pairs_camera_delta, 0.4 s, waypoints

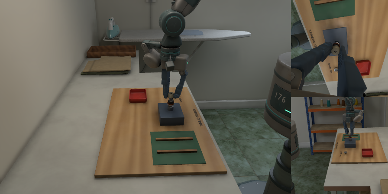R 82 -10 831, 0 89 45, -93 -17 34, 22. Camera 472, -1 -89 -45

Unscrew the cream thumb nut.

position x=+1 y=+5 z=-9 rotation rx=+0.0 ry=-47.3 rz=-23.5 grip=-22
